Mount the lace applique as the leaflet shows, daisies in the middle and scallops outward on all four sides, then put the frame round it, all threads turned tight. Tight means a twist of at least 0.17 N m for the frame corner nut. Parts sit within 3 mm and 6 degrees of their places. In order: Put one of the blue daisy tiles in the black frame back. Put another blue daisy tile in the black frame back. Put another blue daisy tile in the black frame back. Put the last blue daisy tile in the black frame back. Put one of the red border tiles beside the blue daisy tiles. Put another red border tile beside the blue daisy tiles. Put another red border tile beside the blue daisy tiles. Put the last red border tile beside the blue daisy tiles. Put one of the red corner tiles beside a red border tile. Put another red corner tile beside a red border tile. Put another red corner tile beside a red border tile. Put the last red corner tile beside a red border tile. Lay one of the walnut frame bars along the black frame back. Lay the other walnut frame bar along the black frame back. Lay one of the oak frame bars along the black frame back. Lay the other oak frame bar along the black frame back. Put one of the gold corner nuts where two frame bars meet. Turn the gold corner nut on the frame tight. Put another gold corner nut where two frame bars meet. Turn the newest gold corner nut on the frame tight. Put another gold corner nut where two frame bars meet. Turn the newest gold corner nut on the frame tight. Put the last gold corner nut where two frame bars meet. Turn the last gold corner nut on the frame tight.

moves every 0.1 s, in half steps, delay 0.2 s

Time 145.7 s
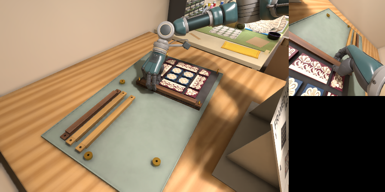C541 R514620403505600497448500415018t515531624i524564626m507564625r490543556l478541551e598545427

Rt500499500i500503500m500503500
hold
hold
hold
R501498496
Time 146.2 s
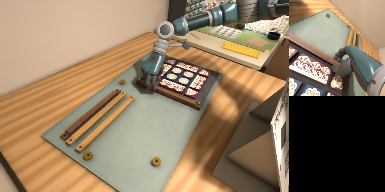C541 R514620403505600497448500415024t515528624i524567626m507567625r490543556l478541551e598545427

R499498494
hold
R499498494t500501499
R499490494500502500500
R499474496
R491458491500508502500t500503499e501478508
R473452481500522502500r500499501l500499501
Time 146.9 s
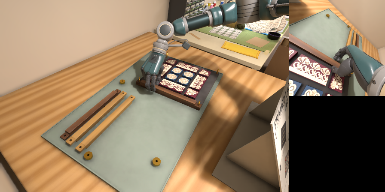C541 R513619403505600497448500415026t515526624i524567626m507567625r490543556l478541551e598544427

R449462466500540500500t500499501r500500503
R423480454500556500500r500499504l501498505
R414492447502564502500t500498501r500498507l501499504
R421498450503564504500
R429498455503562504500r500499505l500500502
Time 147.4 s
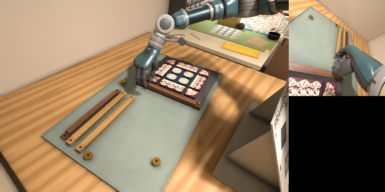C541 R500610395503600496422500437025t515527624i524567626m507567625r490542560l478539554e592539426

R434498456503560504500r500500502e452510470
R431500455503562504500r500500502l500500502e452540458
R427502453503566504500r500500501e446562441
R419500450504572501500l501500502e427554421
R412502445504576501500e410536399
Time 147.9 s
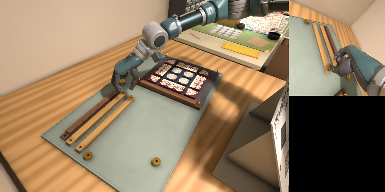C541 R480610383499600497401498489025t515527624i524567626m507567625r490540566l478539557e578544416

R414504447504568501500e409518389
R429510453504554501500l500500501
R451520468504538501500
R471526482504526499500
R489522491502514500500
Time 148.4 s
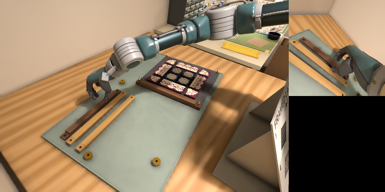C541 R458611370497600500411497545025t515527624i524567626m507567625r490540566l479539559e557549390

R495512495
hold
hold
hold
hold
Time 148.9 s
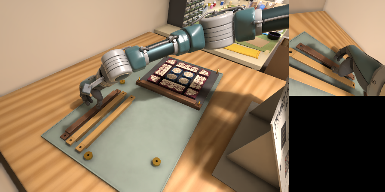C541 R455615369497600502415496552025t515527624i524567626m507567625r490540566l478539560e555551385

hold
R504500499
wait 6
R494506499
R488512502
R492514499
